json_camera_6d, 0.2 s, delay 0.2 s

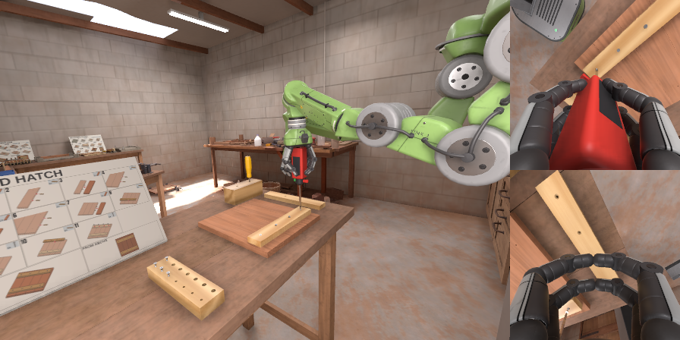R 174 33 1010, 6 98 21, 93 -13 33, 0, tips 18 -8 130, 18 5 130, -18 6 130, -18 -7 130. L 155 4 805, 10 97 24, -99 11 -5, 18, tips 21 16 144, 18 -18 145, -18 -16 145, -18 18 145. Base. Camera 364, -6 -98 -21
{"right": {"position": [0.174, 0.033, 1.010], "rotation": [-0.352, -0.177, 0.919, 0.934, -0.128, 0.333], "gripper": 0.000, "thumb": [0.018, -0.008, 0.130], "index": [0.018, 0.005, 0.130], "middle": [-0.018, 0.006, 0.130], "ring": [-0.018, -0.007, 0.130]}, "left": {"position": [0.155, 0.004, 0.805], "rotation": [0.077, 0.230, -0.970, -0.992, 0.114, -0.051], "gripper": 0.018, "thumb": [0.021, 0.016, 0.144], "index": [0.018, -0.018, 0.145], "middle": [-0.018, -0.016, 0.145], "ring": [-0.018, 0.018, 0.145]}, "base": [0.000, 0.000, 0.000]}

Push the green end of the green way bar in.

{"right": {"position": [0.174, 0.033, 1.010], "rotation": [-0.352, -0.176, 0.919, 0.934, -0.129, 0.333], "gripper": 0.000, "thumb": [0.018, -0.007, 0.129], "index": [0.018, 0.002, 0.128], "middle": [-0.018, 0.004, 0.129], "ring": [-0.018, -0.004, 0.129]}, "left": {"position": [0.158, 0.009, 0.805], "rotation": [0.077, 0.225, -0.971, -0.992, 0.119, -0.051], "gripper": 0.003, "thumb": [0.018, -0.014, 0.127], "index": [0.018, 0.026, 0.116], "middle": [-0.018, 0.026, 0.116], "ring": [-0.018, -0.024, 0.117]}, "base": [0.000, 0.000, 0.000]}
